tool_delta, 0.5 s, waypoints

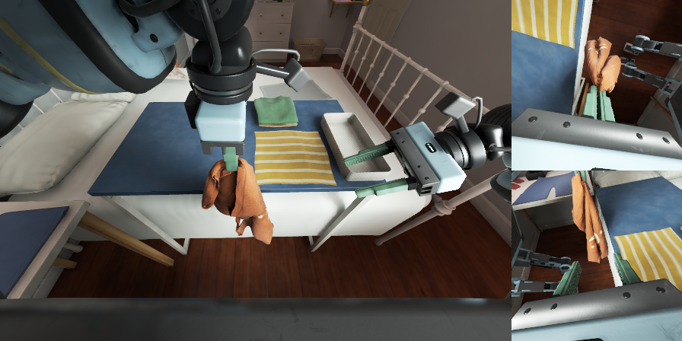R 194 263 197, -82 57 5, 0 -8 100, 60. L -40 216 191, -4 100 0, 1 0 -100, 3. Base. Head 0 52. Camera 1231, 0 78 62, 100 0 0

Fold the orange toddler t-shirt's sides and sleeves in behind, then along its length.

R501500501500500500500 L499500500500500500501 B504565500
